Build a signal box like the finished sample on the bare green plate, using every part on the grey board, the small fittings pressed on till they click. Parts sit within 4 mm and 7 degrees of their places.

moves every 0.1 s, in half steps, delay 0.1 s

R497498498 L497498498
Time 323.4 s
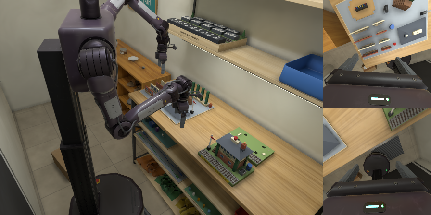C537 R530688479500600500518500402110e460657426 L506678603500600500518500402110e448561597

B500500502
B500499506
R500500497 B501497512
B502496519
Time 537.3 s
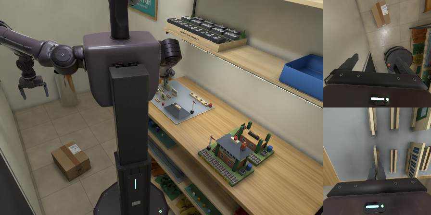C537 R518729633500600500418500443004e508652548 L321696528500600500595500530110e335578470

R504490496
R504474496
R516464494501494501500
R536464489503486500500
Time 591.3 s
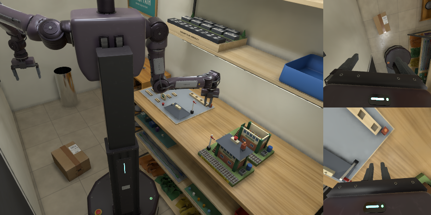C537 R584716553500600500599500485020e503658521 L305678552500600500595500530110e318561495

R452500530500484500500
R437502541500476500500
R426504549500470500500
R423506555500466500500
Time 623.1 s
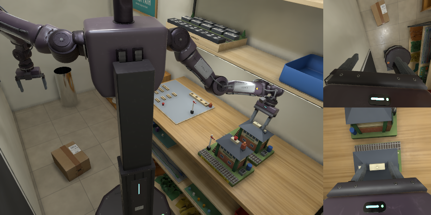C537 R640695484474594479441502581065e570637482 L326678521500600500595500530110e340561464

R492480518499476487500
R489484532500468489500
R486490540499466490500
R484498547499466493500
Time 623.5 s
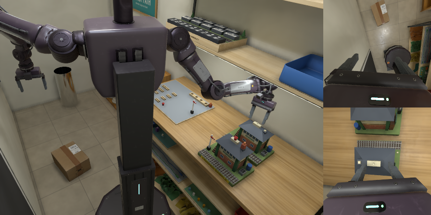C537 R638691489488596475427508568065e564641477 L326678521500600500595500530110e340561464

R482508554500466494500
R477516564499464496500
R471524570499464499500
R468528575499464501500
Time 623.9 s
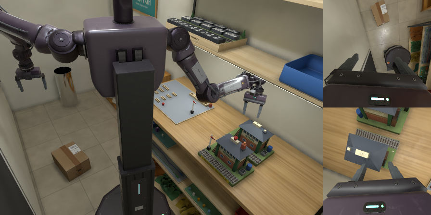C537 R633694503499596472412512545065e560645478 L326678521500600500595500530110e340561464

R467528579498464504500
R467528585500464503500
R464530588500464503500
R459530589498464504500
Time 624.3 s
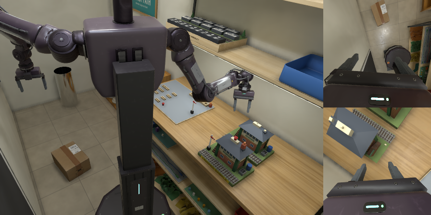C537 R625700521505596471402511519065e556648486 L326678521500600500595500530110e340561464

R459530589498464504500
R459530589498464504500
R459530589500466506500
R458530587500466506500
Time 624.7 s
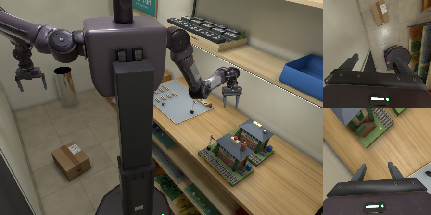C537 R616707542510595471401507491065e552649496 L326678521500600500595500530110e339561464

R457530586498464504500
R454528583498464504500
R456526579498464504500
R459526570498466504500
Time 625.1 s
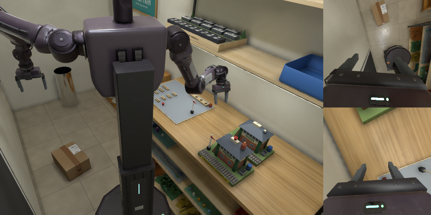C537 R606714561514595472407503464065e548649507 L326678521500600500595500530110e339561464

R463524561498470504500
R471520543500478503500
R480516526501484501500
R491514511501490501500
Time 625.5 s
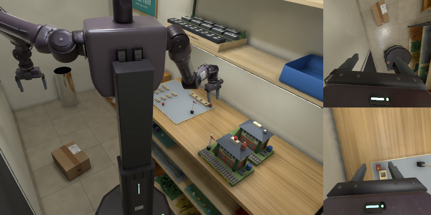C537 R599719573517595474416500446065e545648514 L326678521500600500595500530110e339561464

R497510503
hold
R499500499
R499498499500500500500
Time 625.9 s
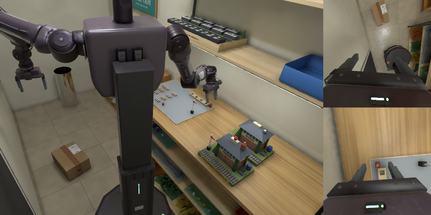C537 R598721574518595475418500443065e544648515 L326678521500600500595500530110e339561464

hold
R501498499500500500468
hold
hold
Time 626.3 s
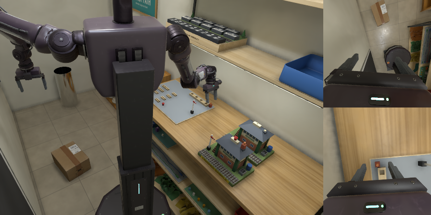C537 R598721574518595475418500443065e544648515 L326678521500600500595500530110e339561464

R500500497
hold
hold
R500500497
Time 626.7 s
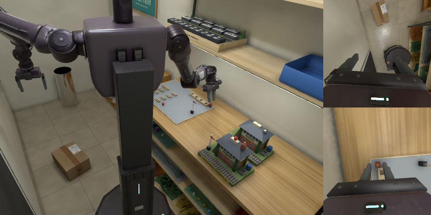C537 R598721574518595475418500443033e544648515 L326678521500600500595500530110e339561464

R500514497500502500500e501498504
R500530497
R500540497
R500542500
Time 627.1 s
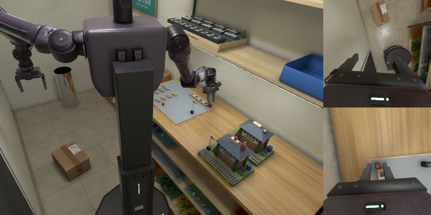C537 R598727574517595474417500444033e544647517 L326678521500600500595500530110e339561464

R500532500
R499518499
hold
R500500497
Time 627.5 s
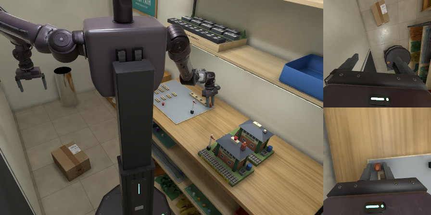C537 R598733574517595474417500444033e543646520 L326678521500600500595500530110e339561464

hold
hold
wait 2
R501498499
hold
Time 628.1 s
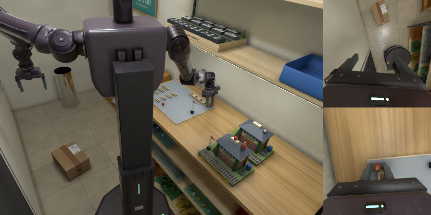C537 R598733574517595474417500444033e543646520 L326678521500600500595500530110e339561464

hold
hold
R500498497500500500467
hold
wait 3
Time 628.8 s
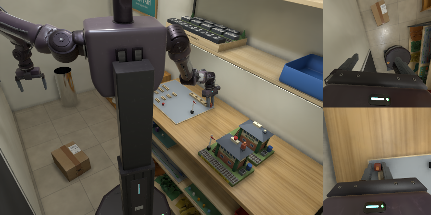C537 R598732574517595474417500444017e543646520 L326678521500600500595500530110e339561464

hold
R500490497
R500474497
R502468487
